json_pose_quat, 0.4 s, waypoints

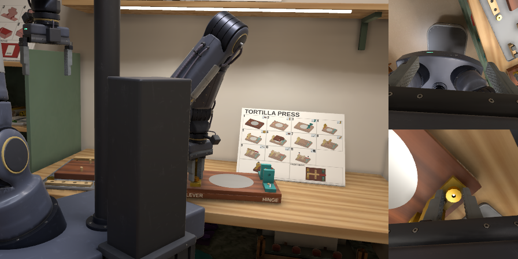R 85 -454 67, 0 -1 -100, 9 100 -1, 30. L 304 -53 403, 0 0 -100, 0 -100 0, 110. Base. Camera -648 466 436, 62 -76 -17, -77 -64 4
{"right": {"position": [0.085, -0.454, 0.067], "rotation": [0.002, 0.046, 0.999, -0.004], "gripper": 0.030}, "left": {"position": [0.304, -0.053, 0.403], "rotation": [0.001, -1.000, 0.000, 0.001], "gripper": 0.110}, "base": [0.000, 0.000, 0.000]}

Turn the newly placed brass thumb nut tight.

{"right": {"position": [0.085, -0.453, 0.066], "rotation": [0.000, -0.321, 0.947, -0.004]}, "left": {"position": [0.304, -0.053, 0.404]}}
